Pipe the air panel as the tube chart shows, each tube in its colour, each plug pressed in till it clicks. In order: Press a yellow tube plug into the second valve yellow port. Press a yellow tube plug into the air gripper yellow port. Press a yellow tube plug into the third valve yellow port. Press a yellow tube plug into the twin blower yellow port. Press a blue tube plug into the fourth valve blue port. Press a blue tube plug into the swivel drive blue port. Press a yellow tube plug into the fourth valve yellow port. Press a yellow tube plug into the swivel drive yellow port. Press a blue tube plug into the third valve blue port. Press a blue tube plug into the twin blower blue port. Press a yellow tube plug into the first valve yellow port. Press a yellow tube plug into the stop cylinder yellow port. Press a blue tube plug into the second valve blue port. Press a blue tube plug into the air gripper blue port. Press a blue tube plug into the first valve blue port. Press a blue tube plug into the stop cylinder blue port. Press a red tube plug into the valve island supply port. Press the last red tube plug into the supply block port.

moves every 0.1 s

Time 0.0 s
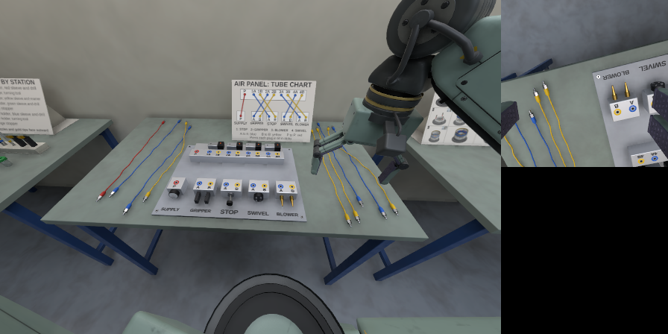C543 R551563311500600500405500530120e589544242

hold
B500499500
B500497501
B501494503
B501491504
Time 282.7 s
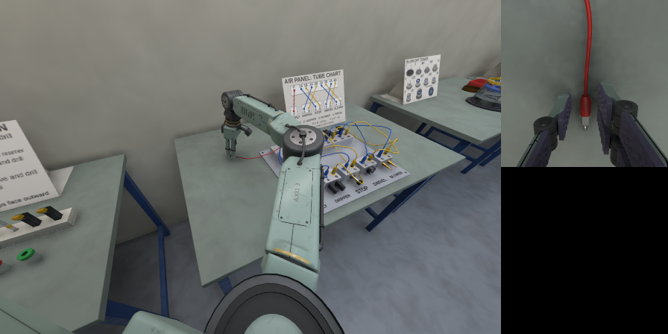C543 R478626407491600497472495404027e532563332

R500513500500500500500e500505502
R500505500e500502500
hold
hold
R500502500500500500474
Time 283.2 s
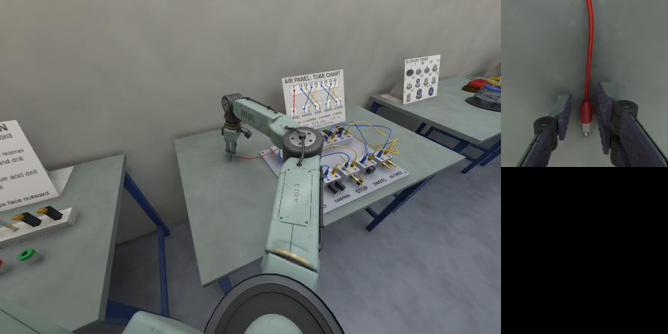C543 R478627407492600498471495404026e532564332

hold
hold
hold
hold
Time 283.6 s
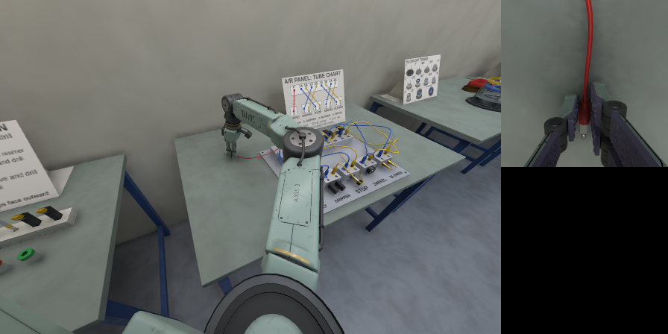C543 R478627407492600498471496404012e532564332

hold
hold
hold
hold
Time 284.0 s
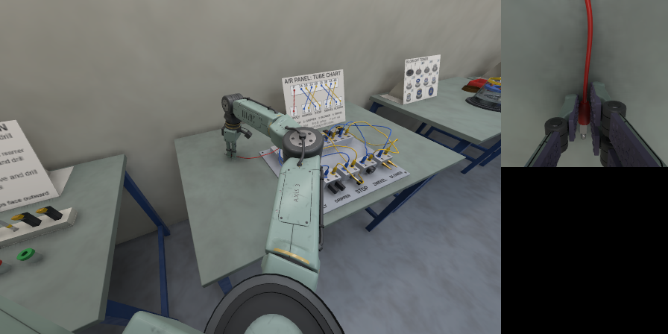C543 R478627407492600498471496404011e532564332

hold
R500496500
R501489500501499500500
R505480498504496500500
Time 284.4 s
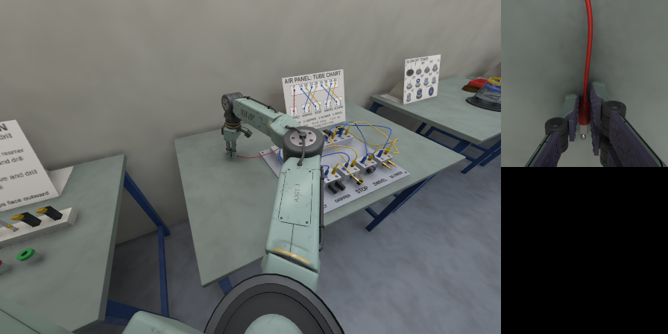C543 R478625407492600498472496404011e532563332

R510472494507493500500
R517464488512486500500e537475480
R524459483517480499500e550470468
R531457477521474498500e558472457
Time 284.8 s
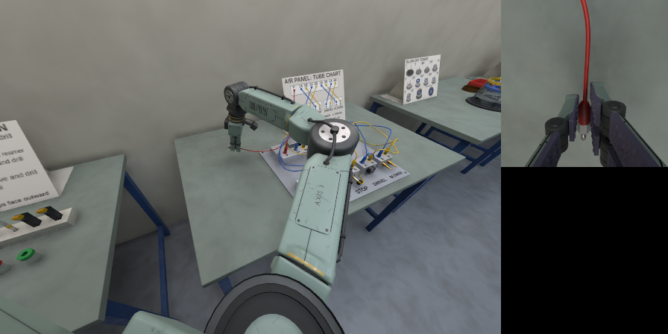C543 R485611402491599514491514401011e547553323

R536456474525470495500
R538456472526470492500e561493444
R539455472527470489500e557504441
R538457473527472487500e549504438
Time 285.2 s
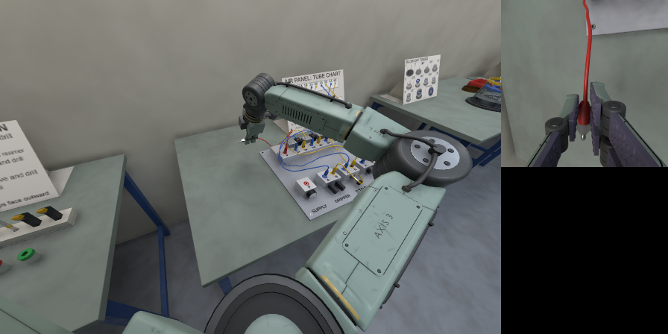C543 R501592390488587547536548420011e573549299

R538460473528474485500e542505434
R541466470529475481500e539511428
R544476468529477479500e534523423
R548490467529480476500e529537416
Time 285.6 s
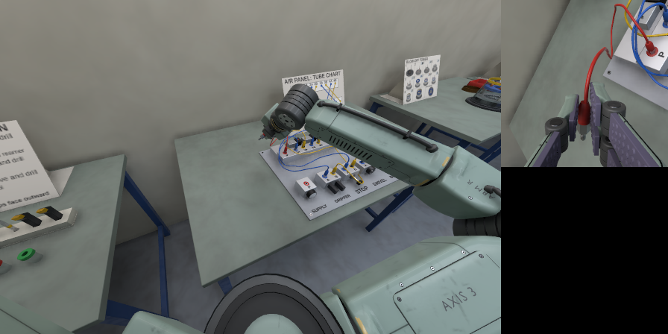C543 R518578378486565575573558464011e590553269

R553501465530482474500e521550407
R553508465529485473500e508551403
R552511465529488472500e494548403
R545515467526492474500
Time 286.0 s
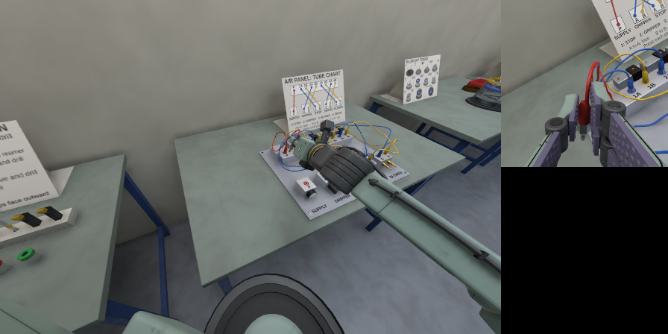C543 R540580363486532594596529504011e594574228

R540519469523494476500
R529527475517496482500
R517534482511498488500
R508538491505500494500
